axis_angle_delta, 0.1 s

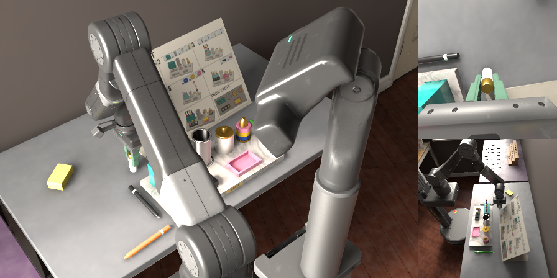R 604 -130 843, 0 0 -100, 100 -5 0, 21. Base. Camera -417 381 1926, 59 -45 -67, -62 -78 -2

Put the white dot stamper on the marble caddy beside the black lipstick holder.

position: -0.2 -0.4 2.0; gripper: 0.0
base: 0.0 0.0 0.0
